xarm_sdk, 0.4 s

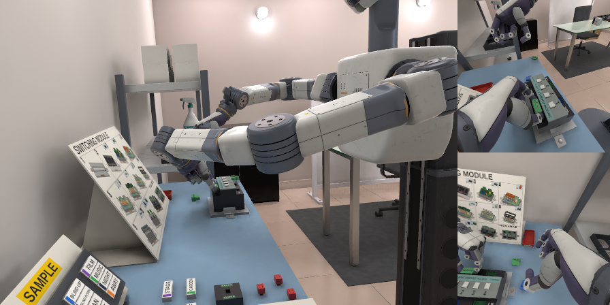R 516 -299 165, 12 48 -87, 97 -25 0, 33, tips 15 13 110, 15 80 111, 7 43 74, -9 40 66, -22 39 60. L 505 -116 78, -53 -4 -85, 0 100 -5, 18, tips 16 -24 124, 15 -68 125, 6 -45 63, -10 -43 56, -22 -42 51. Base. Camera 560 860 351, -11 -98 -18, -99 12 -6
right.set_servo_cartesian([516.2, -298.6, 164.9, -179.9, -29.8, 75.2])
right.set_gripper_position(295)
right.move_thumb(15.1, 13.3, 109.8)
right.move_index(15.3, 80.1, 110.7)
right.move_middle(6.5, 43.2, 73.8)
right.move_ring(-9.5, 39.9, 65.9)
right.move_little(-21.6, 39.4, 59.7)
left.set_servo_cartesian([504.6, -116.4, 77.8, -176.6, -31.9, 178.0])
left.set_gripper_position(158)
left.move_thumb(15.7, -23.6, 124.4)
left.move_index(15.3, -68.2, 125.2)
left.move_middle(6.2, -44.7, 62.6)
left.move_ring(-10.4, -43.0, 55.8)
left.move_little(-22.0, -41.7, 50.9)
base.move(0.0, 0.0, 0.0)

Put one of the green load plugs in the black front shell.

right.set_servo_cartesian([515.9, -298.6, 164.6, -179.9, -29.8, 75.2])
right.move_thumb(15.1, 13.4, 109.8)
right.move_index(15.3, 80.0, 110.7)
right.move_middle(6.5, 43.2, 73.9)
right.move_ring(-9.5, 40.0, 65.5)
right.move_little(-21.4, 39.4, 59.8)
left.set_servo_cartesian([504.6, -116.3, 77.9, -176.6, -31.9, 178.0])
left.set_gripper_position(241)
left.move_thumb(15.6, -16.9, 124.5)
left.move_index(15.2, -75.7, 125.3)
left.move_middle(6.2, -43.7, 67.6)
left.move_ring(-9.9, -41.0, 58.3)
left.move_little(-21.5, -39.7, 52.9)
